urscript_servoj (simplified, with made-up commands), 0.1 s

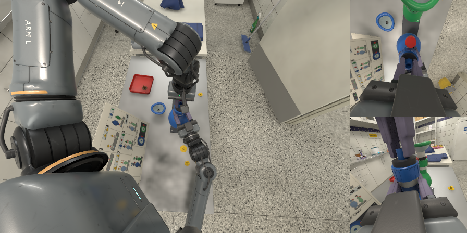R joints -3 -6 -33 101 -39 -13 3, 383 224 953, 33 94 1, 94 -33 0, 47. L joints 133 43 -128 129 -67 20 -148, 383 223 1029, 0 0 -100, 67 -74 0, 21. Torso joints 398. Base. Head 49 67. Camera 198 44 1506, 25 29 -92, 76 -65 0
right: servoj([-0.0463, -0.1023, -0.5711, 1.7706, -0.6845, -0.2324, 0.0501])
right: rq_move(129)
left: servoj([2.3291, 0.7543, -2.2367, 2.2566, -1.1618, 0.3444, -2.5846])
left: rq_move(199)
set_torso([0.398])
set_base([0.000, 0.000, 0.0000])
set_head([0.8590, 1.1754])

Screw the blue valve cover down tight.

right: servoj([-0.0448, -0.1014, -0.5713, 1.7706, -0.6850, -0.2334, 0.0486])
right: rq_move(156)
left: servoj([2.3312, 0.7512, -2.2398, 2.2563, -1.1578, 0.3442, -2.7611])
left: rq_move(159)
set_head([0.8569, 1.1750])
